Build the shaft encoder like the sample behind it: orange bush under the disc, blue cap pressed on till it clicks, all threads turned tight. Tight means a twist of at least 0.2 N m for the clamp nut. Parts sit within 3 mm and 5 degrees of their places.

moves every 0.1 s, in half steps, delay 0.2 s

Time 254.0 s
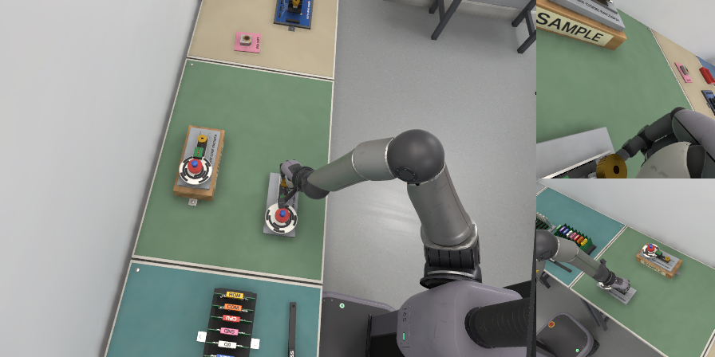C565 R535744363500600500462500592012t512521605i513554605m505538552r492536547e575634327

R501508497500518500500
R499508498500532500500
R499506498502540499500
R499506498502546499500
R501506497500550500500
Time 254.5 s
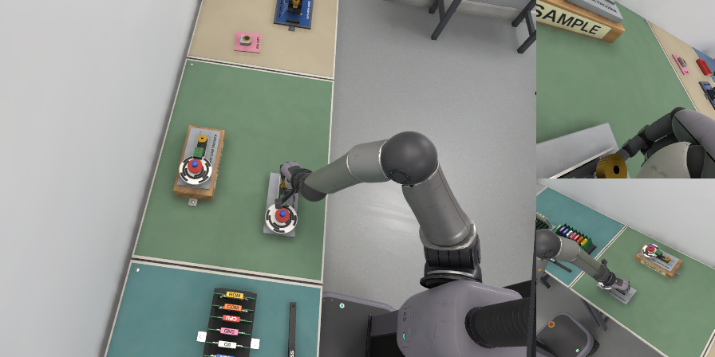C565 R535747363500600500472500596012t512521605i513554605m505538552r492536547e570636323

R501506497500550500500
R501506497500556500500
R502504499500582500500
R501500497500610500500
R503500497500634500500
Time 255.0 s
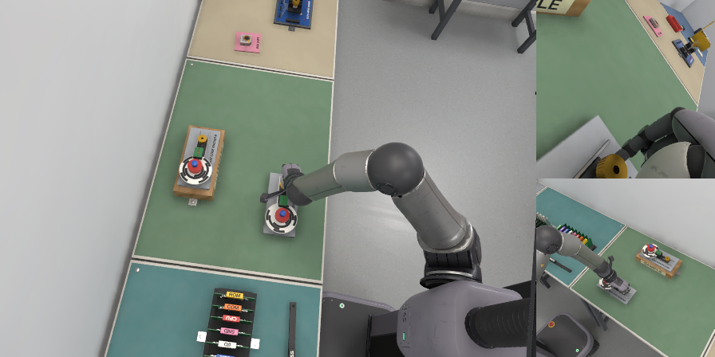C565 R535748363500600500507500600012t511521605i513554605m505538552r492536547e567640324

R503500497498644501500
R502500495498650501500t505513497r500501500
R502500493498650501500e495570572
R502500493497652499500e515580597
R500500496499652498500e536586612
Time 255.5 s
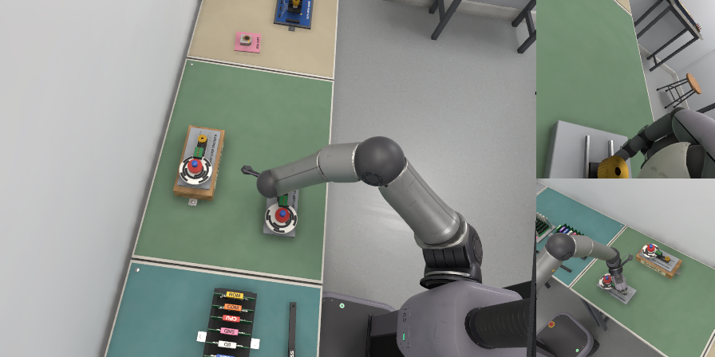C565 R535748363499600501583500556012t510521605i513554605m505538552r492536547e563650334

R501498497499652498500e555588616
R502498499499652498500e572584610
R503498501499652498500e585578600
R503498501499652498500e598566589
R503498501501654497500e609554578
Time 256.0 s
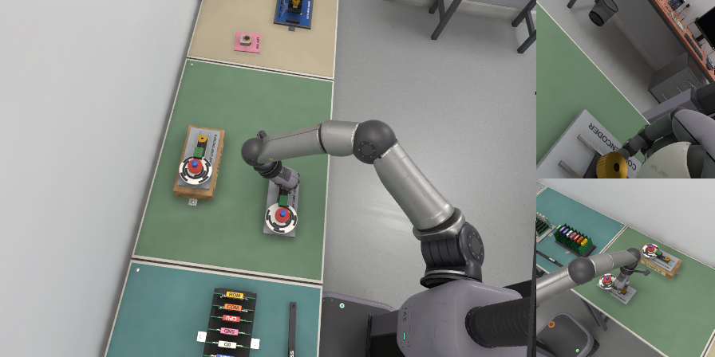C565 R535748362499600500591501458012t514522604i513554605m505538552r492537547e574666355

R503498501501654497500
R503498501500654500500
R503498501500652500500
R503498501500650500500
R504500500498646501500e654558527
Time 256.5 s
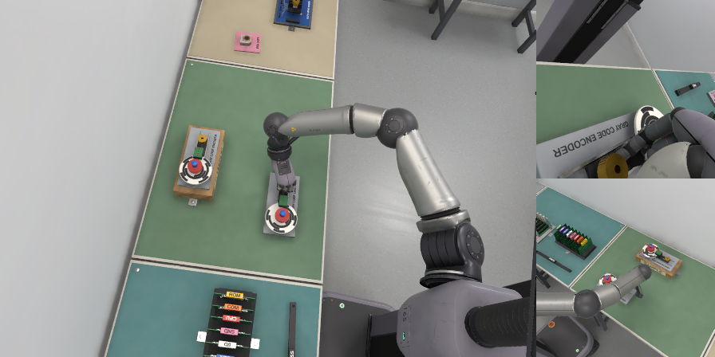C565 R535748362500600501510501400012t512522604i513555605m505538552r492537547e596673368

R502500495498638501500
R497502493497630503500t502508498e639652499
R493500492498622505500t502505498e609648484
R491498499500612506500t500506498i502484496e583612477
R494496502501592504500t501509498e554570479
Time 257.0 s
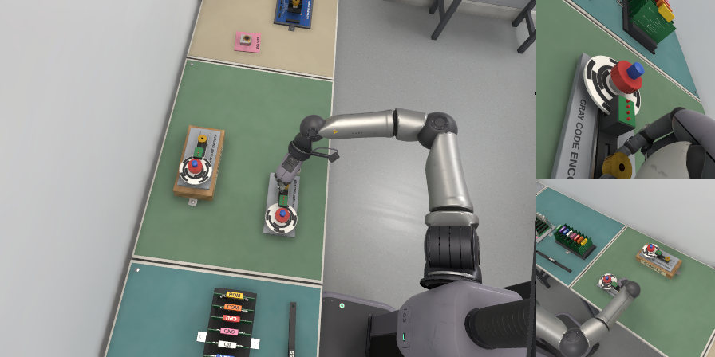C565 R536748362502600500425502434010t513525604i512557606m505538552r492537547e624692371

R497496503503560503500
hold
hold
hold
hold
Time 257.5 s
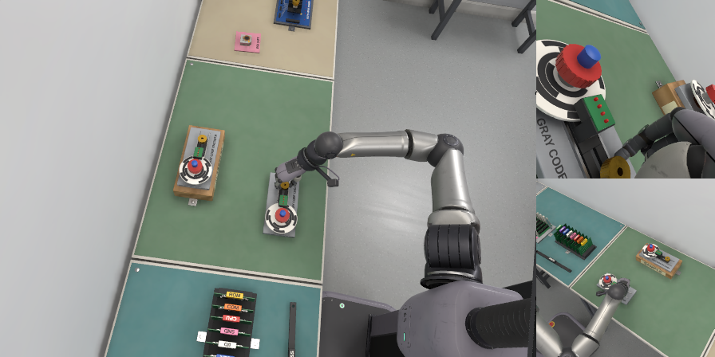C565 R535748362501600499403500477011t514523604i512555605m505538552r492537547e631701368

hold
R499498503501482502500t499506499i501493499
R501496502501462502500t500501500i500499500
R500496500502428499500t500499500i500501500
R502498499502398499500t499497500i500502500
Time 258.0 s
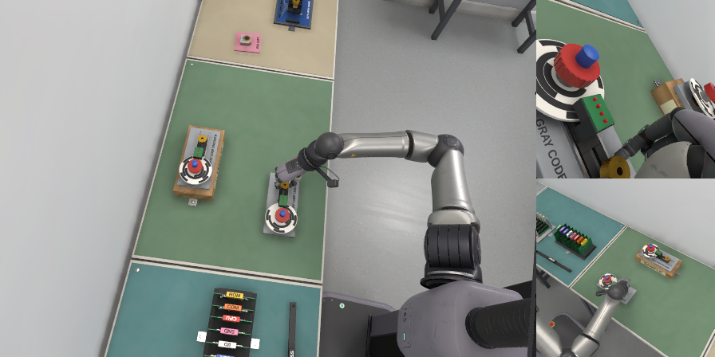C565 R535748362500600499404500471012t515523605i512556606m505538552r492537547e630700368

R501496502502378499500t499496500i500503500e397364522
R500494504501370502500t499495500i500505499m500499502r500499502
R496492501499364503500m500499506r500498505
R492494495495358504500t499498500i501501499m500498506r500498505
R492496490494352502500m500499506r500499505
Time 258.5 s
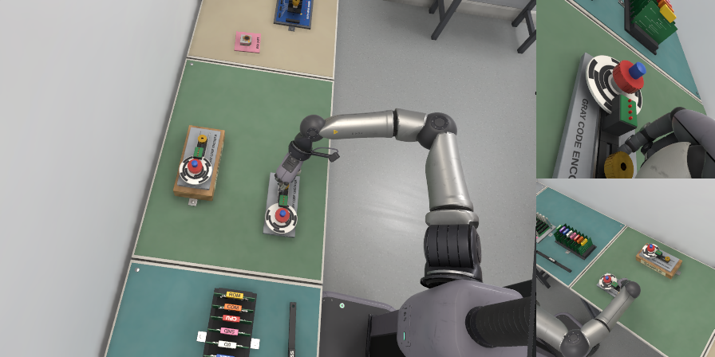C565 R536748363502600502452503412020t514518605i512564605m505537555r492535549e612678371

R494498489494350502500i501499500m500500505r500499504
R496498491496348501500i500499500
R500498494498348501500
R500498496497350499500r500500501
R501496497499350498500
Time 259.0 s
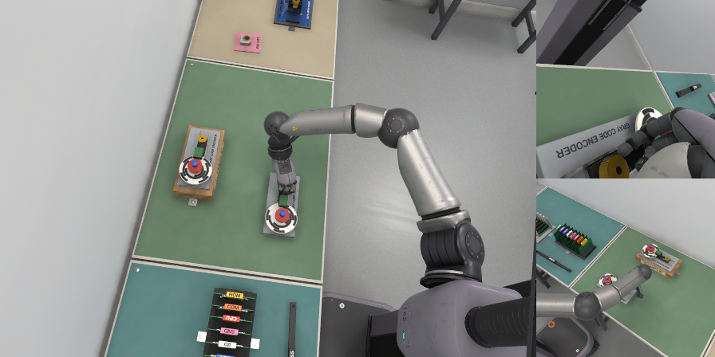C565 R535748363500600501550501413020t513517605i513562605m505536562r492534555e585673364

R499496498499350498500
R500498500499350498500
R500498500499350498500
R500498500500350500500
R499496498500350500500
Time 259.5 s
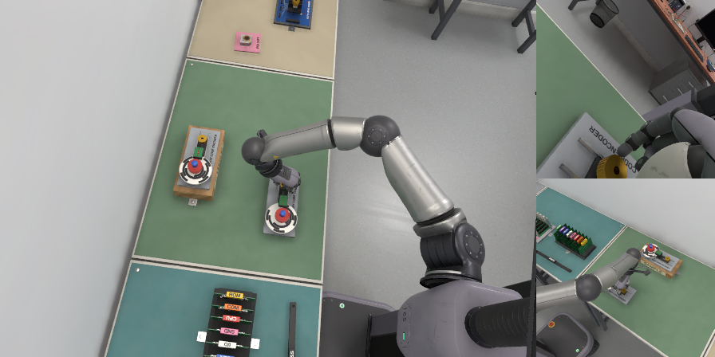C565 R535748363500600500600500498020t513517605i513562605m505536562r492534555e576669358

R499496498500350500500
R499496498502350499500
R499498498502350499500
R499498496500350500500
R500498496500350500500
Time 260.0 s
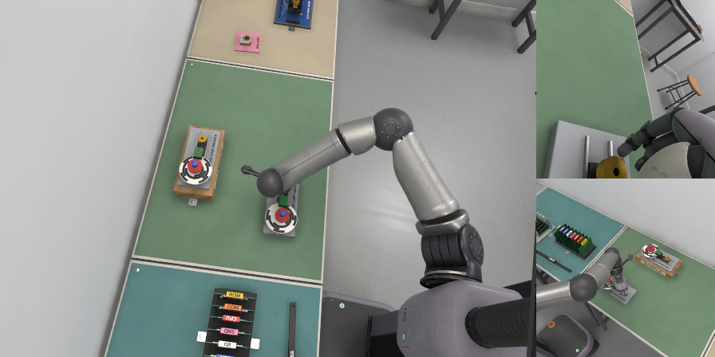C565 R535748363500600500553500585020t513517605i513562605m505536562r492534555e583662359

R500498494500350500500e610500537
R500498494500350500500
R499498492502350499500
R496498491503350501500e601482506
R496500491503360501500e549436477
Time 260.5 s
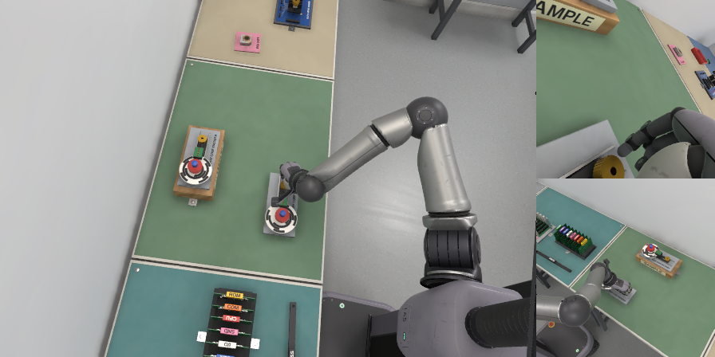C565 R535748363501600499455501589020t513517605i513562605m505536562r492534555e605662367

R500498494503378501500e501408457
R503496497500412500500
R506496498
R504498499497476499500
hold
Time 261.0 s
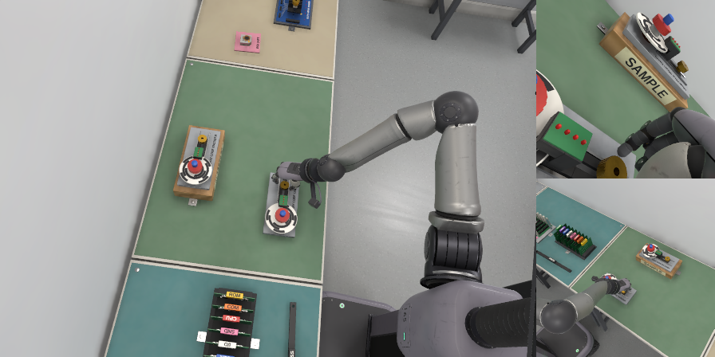C565 R535748362500600501406500534020t513517605i513562605m505536562r492534555e609650361

hold
R499498496500500500500
Rt500501500
Rt500505500i500496500
R497500499500502500500
R497500499500516500500t499505500i500496500
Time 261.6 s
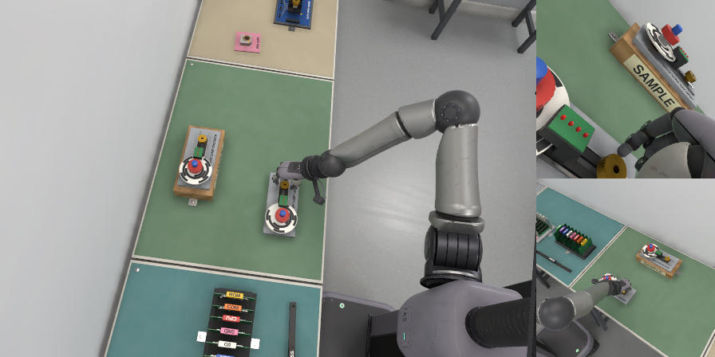C565 R535747362500600500405500530018t513518605i513561605m505536562r492534555e608649361

R497500499500538500500t500504500i500496500
R497500499500570500500t499500500i500496500
R497498499500604500500i500496500
R500498500500628500500i500496500
R502498499502640499500i500496500
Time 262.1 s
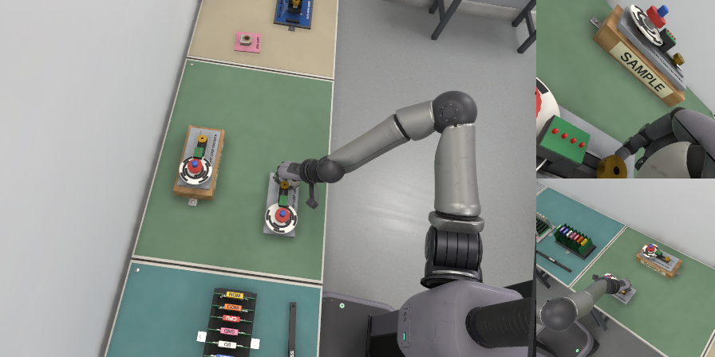C565 R534748363500600499419501558014t512520605i513556605m505536562r492534555e607652362

R502498499502646499500t501508498i500496499
R503498497502646499500t502516496i501489496m500500498r500500498
R502498495502648499500t504523493i503483493m500500497
R500498496502648499500r500500497
R500498496502648499500t504522493i503483494m500500497
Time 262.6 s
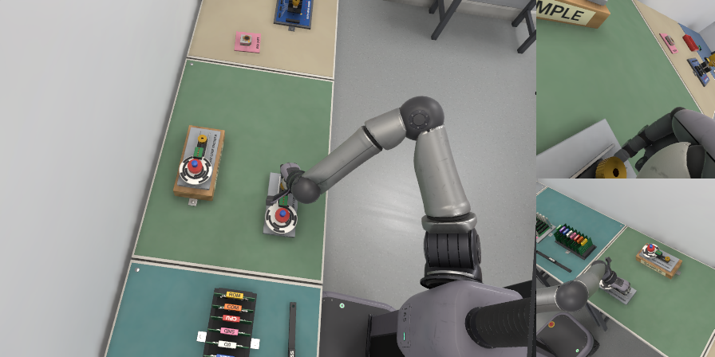C565 R535748363500600499504501600011t511521604i513553605m505536560r492534554e588655359

R500498496502648499500r500500498
R500498496502648499500m500500497r500500498
R499498496500648500500r500500498
R499498496500648500500
R499498496500648500500i503481493m500500498r500500498
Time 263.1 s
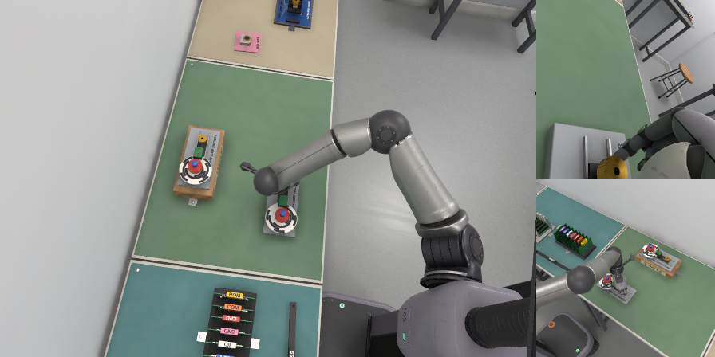C565 R535748363500600500587500549011t511522604i513554605m506537556r492534551e575661354

R499498496500648500500
R499498496500648500500
R499498498500648500500t505519494m500501498r500501498
R499498498500648500500
R499498498500648500500e583530554
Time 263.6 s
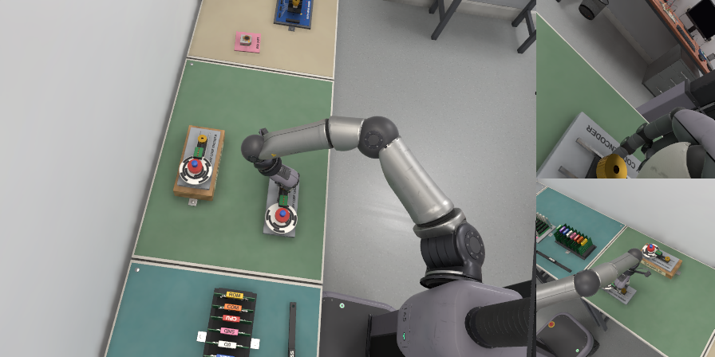C565 R535748362500600500588500452010t511523604i515554605m506537554r492534548e576669357

R500498500500648500500
R500496500500648500500r500501500
R500496500500648500500
R500498500500648500500e645528539
R502498499500650500500
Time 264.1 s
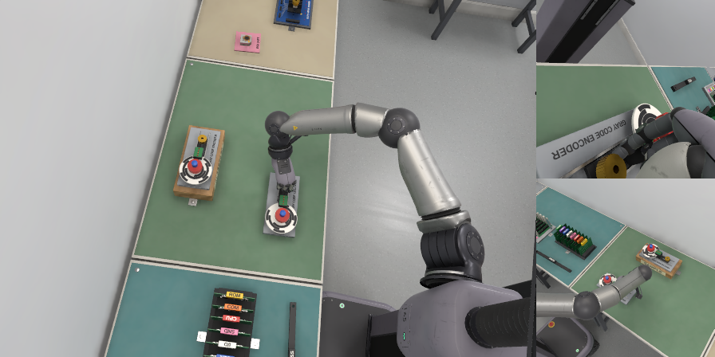C565 R535748362500600501506501400011t512523604i515555606m506538553r492535547e594673367

R502498499501644502500
R497500493499638503500t505516495e646636502
R495500491500628504500e619644487
R493498494500616504500
R495496498501596504500t506517495i501478491
